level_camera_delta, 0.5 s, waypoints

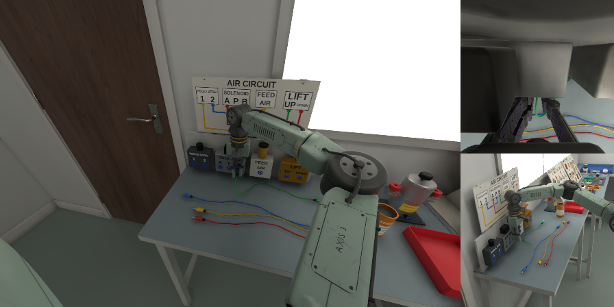R 31 449 538, 0 100 -2, 98 0 -20, 12. Base. Camera 517, 0 55 83, 100 0 0

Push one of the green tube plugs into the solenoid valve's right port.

R504500517504500500488 B500500500
